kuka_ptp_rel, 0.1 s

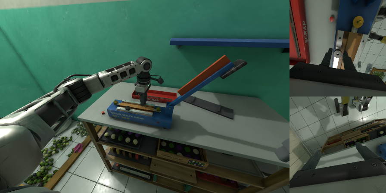R joints 129 66 -102 125 -64 100 -120, 319 -251 221, 0 0 -100, 0 100 0, 110. L joints 79 35 -70 78 78 -102 134, 530 207 95, 0 0 -100, -100 -6 0, 34. Torso joints 384. Base. Camera 122 34 426, 77 32 -56, 38 -93 0

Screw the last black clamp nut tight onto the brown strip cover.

L: PTP_REL {A1 -0.28, A2 -0.14, A3 0.54, A4 -0.07, A5 -0.31, A6 -0.32, A7 6.14}
